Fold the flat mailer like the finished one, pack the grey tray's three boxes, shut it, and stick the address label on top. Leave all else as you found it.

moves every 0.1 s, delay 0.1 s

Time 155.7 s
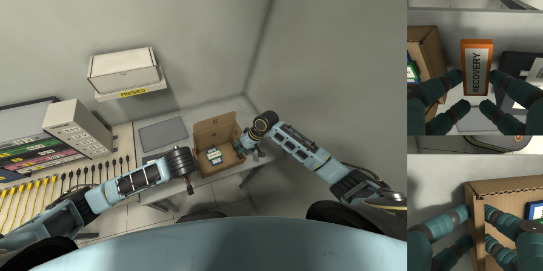C557 R546655325480598494408479468005t519489631i519510632m481512631r481491631e602595266 L490637300489596527406499465024t518521630i519481630m481486629r481515629e427605261 E493557

L569502531500498499500t500494499i500508498m500503499r500497499
L564504536t500493498i500510497m500504498r500496498
L551507543i500511496m500505498r500495498
L535511548t500492498i500513496m500505499
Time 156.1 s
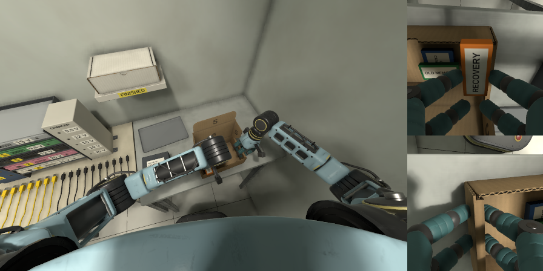C557 R546655325480598494408479468005t519489631i519510632m481512631r481491631e602595266 L508638309488596527407499463023t518520631i519481631m481488628r481512628e447602268 E493557

L516519548r500497499
L502527544
Rt500509496m500487494r500512494 L495534533
L493538522501500499500
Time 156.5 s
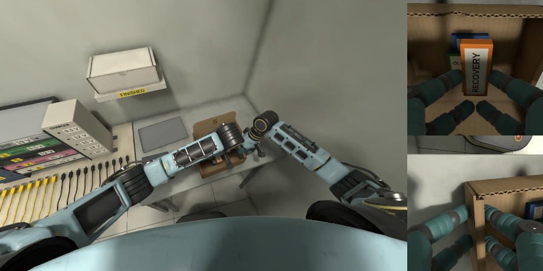C557 R546655325480598494408479468005t519489631i519510632m481512631r481491631e601595266 L514644322488596526407499463023t518520631i519481631m481492627r481509627e454597272 E493557

L494535512
L495528505
L496518502
hold
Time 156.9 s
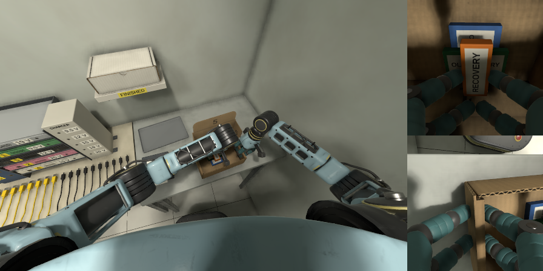C557 R546655325480598494408479468005t519490631i519511632m481512631r481491630e602595266 L513654327488596527407499462023t518520631i519481631m481493627r481509627e454598271 E493557

Lt500495498i500508497m500496501r500503501
L499501499t500498499i500505498m500492502r500507502
Lm500493502
Li500505499
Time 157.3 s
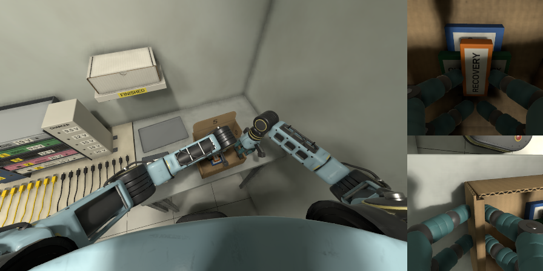C557 R546655325480598494408479468005t519490631i519511632m481512631r481491630e602595266 L513655327489596527407500463024t518521631i519481630m481488629r481512628e454598271 E493557

Lr500502501
hold
L498499499
hold
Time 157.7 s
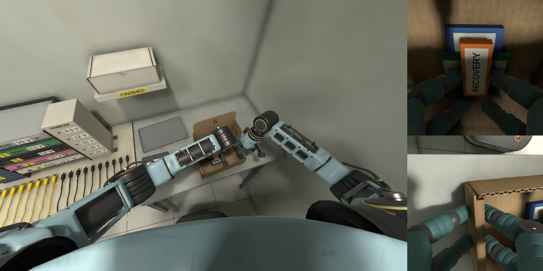C557 R546655325480598494408479468005t519490631i519511632m481512631r481491630e602595266 L513655327489596527407500463024t518521631i519480631m481486629r481515629e454598271 E493557

hold
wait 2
Rt500504498i500493497m500493497r500506497 Lt500498500i500503499
Rt500499500i500499500m500499500r500499500 Lt500501500i500500499
Rt500498500i500502500m500502500r500498500 Lt500502500i500498500m500498500r500502500
